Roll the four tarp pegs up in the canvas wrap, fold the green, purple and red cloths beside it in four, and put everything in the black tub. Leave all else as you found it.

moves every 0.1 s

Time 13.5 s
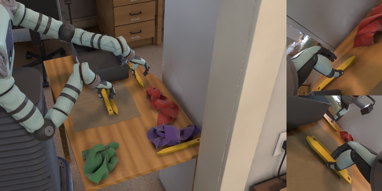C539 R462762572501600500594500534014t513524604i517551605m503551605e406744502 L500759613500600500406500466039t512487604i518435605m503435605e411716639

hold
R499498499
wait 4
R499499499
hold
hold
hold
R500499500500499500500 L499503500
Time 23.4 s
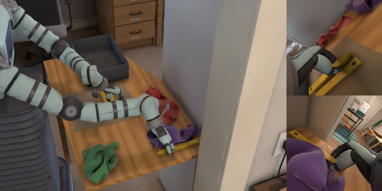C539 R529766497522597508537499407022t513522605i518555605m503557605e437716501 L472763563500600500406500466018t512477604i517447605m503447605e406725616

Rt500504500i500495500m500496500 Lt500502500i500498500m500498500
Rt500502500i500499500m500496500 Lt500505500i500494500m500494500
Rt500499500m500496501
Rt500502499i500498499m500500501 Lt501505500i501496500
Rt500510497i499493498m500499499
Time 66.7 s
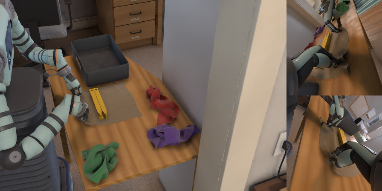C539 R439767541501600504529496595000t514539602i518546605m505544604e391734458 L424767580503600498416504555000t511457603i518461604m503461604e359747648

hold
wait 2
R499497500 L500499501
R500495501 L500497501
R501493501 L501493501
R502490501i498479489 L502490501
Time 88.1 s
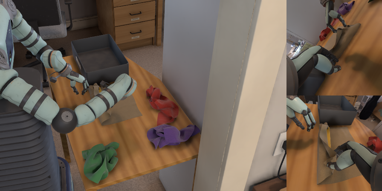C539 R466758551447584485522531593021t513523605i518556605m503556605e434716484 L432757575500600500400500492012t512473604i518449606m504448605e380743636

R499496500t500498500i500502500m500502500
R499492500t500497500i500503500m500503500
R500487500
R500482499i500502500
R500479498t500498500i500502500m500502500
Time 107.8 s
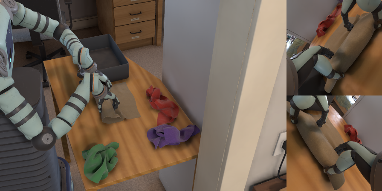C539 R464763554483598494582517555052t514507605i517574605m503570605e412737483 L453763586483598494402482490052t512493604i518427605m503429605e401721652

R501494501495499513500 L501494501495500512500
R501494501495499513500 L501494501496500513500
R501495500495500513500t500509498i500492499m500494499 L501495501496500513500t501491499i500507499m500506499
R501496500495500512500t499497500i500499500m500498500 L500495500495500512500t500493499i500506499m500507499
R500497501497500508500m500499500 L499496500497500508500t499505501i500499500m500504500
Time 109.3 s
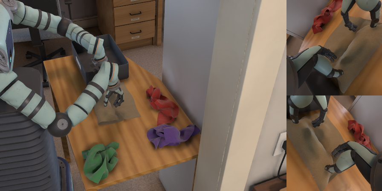C539 R469757555461591486575541553040t513513605i518566605m503566605e426728492 L457757588461591486409460492040t513487605i518434605m503434605e406715651

R511497502503501492500t500498500i500502500m500502500 L510497506503499492500m500499500
R513498502503502490500 L511498507504498491500t500501500
R515499503503502490500t500498500 L513499507504498490500t500502500i500499500m500498500
R516500503504502490500i500501500 L515500508504499490500
R516501502504501489500t500498500i500502500m500501500 L515501508504499490500t500502500i500498500m500498500
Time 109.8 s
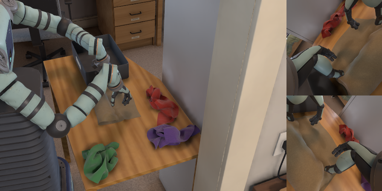C539 R478757557477597493582523552044t512511605i518567605m503567605e425729492 L465757592478597492404477488044t513489605i518433605m503432605e406715652

R516502502503501489500 L515502508503498490500
R515502502503502490500m500502500 L514502508503498490500i500498500
R512502502504502490500i500501500 L512502507504499490500t500501500
R510502502504502490500t500498500i500501500m500502500 L510502506504499490500t500502500i500498500m500499500
R507502501503501490500i500501500 L507503504504498490500
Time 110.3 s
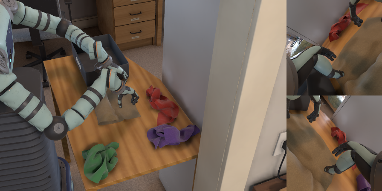C539 R486759558495600499586504551048t512509605i518569605m503570605e422731491 L473759596496600498401496484048t513491605i518430605m503431605e405716652

R504503501503501490500 L504504502504498490500t500501500
R502507501502501493500 L501506501502499493500
R500510500 L500510501
R500512500 L500512501
R499512501 L499512500
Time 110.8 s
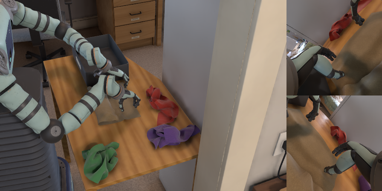C539 R488765558503600501586496550049t512508605i518570605m503570605e419734490 L475765597504600501402504482049t513491605i518430605m503430605e403719651

R499509500 L499509500
R499506500 L499505500
hold
L499503500
Rt501502500i500499500m500499500 Lt500499500i500502500m500501500
Rt501507500i500496500m500498500
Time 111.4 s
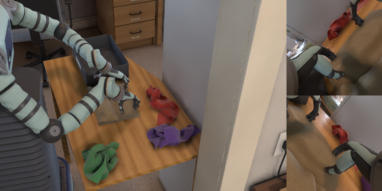C539 R487767559503600501586497550048t512509604i518570605m503570605e419734491 L474767596503600500402503483048t512491604i518430605m503431605e403720651

R499502499t502512499i500493499m500496500 Lt501498500m500500501
Rt502519497i500489498m500494499 Lt501492500i499505500m500502500
Rt502518497i500491498m500494499 L499502501t501486499i499508500m500504500
R499501500t500496501i500503501m500500501 L499502501t502479497i499512499m500507499
Rt499488502 L499502501t502480496i500511498m500507498
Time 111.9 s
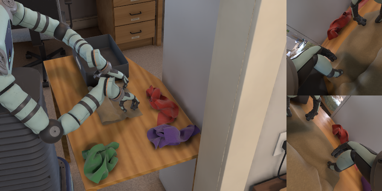C539 R487767558503600501586497550024t513524602i518559604m503564604e418735490 L474767596503600500402503483032t512481604i517439605m503435605e403720651

R499500500t499484503 Lt500506501i501495500m500499500
Rt499485502 Lt500516502
Rt500486501i500501500 Lt499520502i501489501
Rt500488500 Lt499517502i500496501
Lt500514501i500499500
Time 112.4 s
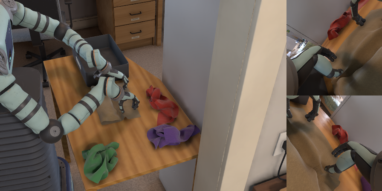C539 R487767558503600501586497550041t512512605i518565605m503566606e418735490 L474767596504600500402504483038t513484604i518434605m503434605e403720651

Rt501502500i500498500m500499500 L498502500t500509501i500503500m500501500
R498502499t501511499i500494499m500497499
Rt501517498i500491499m500495499 L497503500t500501500i499500500m500500501
R498502499t502523496i500489498m500494498 L497503500t501493500i500502500m500501500
R498502499t501516497m500494499 L497503500t501488498i500506499m500503499
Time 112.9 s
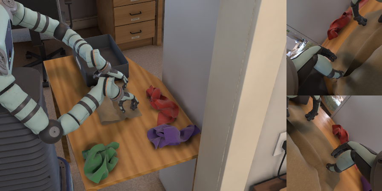C539 R486767558503600501586497550023t513523603i518557604m503561604e418735490 L474767596503600500402503483042t512489604i518435605m503435605e402720651

R498501499t500494502i500505501m500500501 L497502500t502481497i500511498m500506498
R498499499t499489503i500507502m500501502 L497502500m500505499
R497499499t499487503i500507502 L497501500t502483496i499509498m500507499
R497501499t499488502i500502500 L497500500t501491498
R497501499t500489502 Lt500499500i500502500m500504500
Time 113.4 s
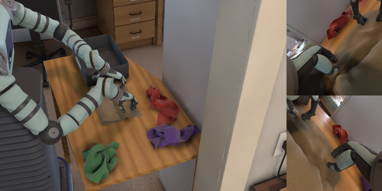C539 R486767558503600501586496550026t513522604i518561606m503560606e417735489 L472767596504600500402504482009t514467600i517449603m503443603e402721651

Rt500489502i500499500 Lt499504502i500499501m500502501
Rt500490501m500500499 Lt499506503i501498502
Lt499505502
Lt499504502
Lt499504502m500501501
Rt501495500
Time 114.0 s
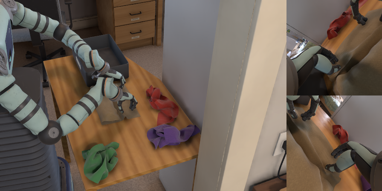C539 R486767558503600501586496550032t512516605i518560606m503560605e417735489 L472767596504600500402504482012t513471603i518447605m503446605e402721651

Rt501496500
R500502499t501497500 L501501500m500501500
R503502501 L503501501
R505501502t500498501 L505501502
R506501502t500501501 L505500503t500505501i500496501m500497500
R505497501t500502500i500502500m500501500 L504497503t499507500i500494500m500494500
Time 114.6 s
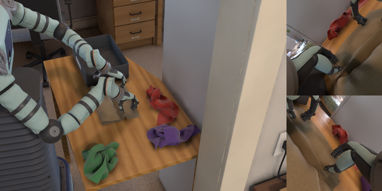C539 R487767558503600501586497550036t513511605i518560606m503560605e419734490 L474767596504600500402504483017t513475604i518447605m503446605e402720651

R503491500t500504500 L503492503t499508500i500494500
R502485500i500503500m500503501 L502484502t499504500i500498500m500498500
R500482499 L500478502t500499500
R499485499501503500500t499499499i500503500m500503500 L499478503500502501500t500496500i500499500e506488505
R500492499501509500500i500502500 L501480504500505503500t501491499i500503500m500502500
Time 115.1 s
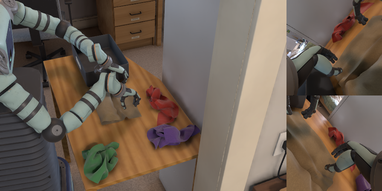C539 R489761558503600502587496548036t513515605i518564606m503564606e420733490 L475759598503600501401503484025t513480605i518442605m503442605e404717653

R502498499500513500500t500498500i500503500m500503500 L503482504500506505500t500498500i499500500m500500501
R502500500499515500500t500498500 L503482504500507506500t500494498i500505499m500502499
R501499500499515500500t500497500i500503500m500503500 L503482505500507506500t500501500i500501500m500502500
R500498499500514500500 L504482506499507505500t500497500i500502500
R500499498500514500500t500497500i500503500m500503500 L503483507499507505500t501493498i500504499m500503499
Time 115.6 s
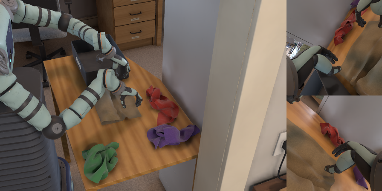C539 R490761558503600501597497524043t513511605i518567606m503567605e418736497 L477750601493600500400493497018t513475604i518445605m503444605e407709656

R501499498500514500500 L504483507500506506500t500501500i500499500m500501500
R501499499500514500500t500497500i500503500m500503500 L504483507500506506500t500498500i500502500m500502500
R501499499499514500500 L505484508500507505500t499504502i500499501m500501501
R501499498499514500500t500497500i500503500m500503500 L504487506500506504500t500500501m500501500
R501499498500515500500e501500512 L501493503t501491498i500506499m500504499
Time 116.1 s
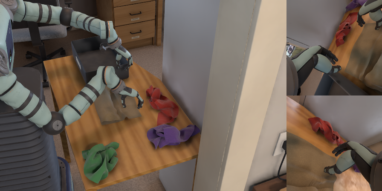C539 R491761557503600500600497497050t512508605i518571606m503571605e417737505 L480742605483599502402483509015t513473604i518446605m503446605e410703657

R500500498500515500500t500497500i500503500m500503500e504497508 Lt500501500i500501500m500501500
R500500498499514500500e506495506
R501500498500514500500t500496500i500503500m500503500e507494505
R501501497500514500500e508494505 Lm500499500
R500500498500510500500
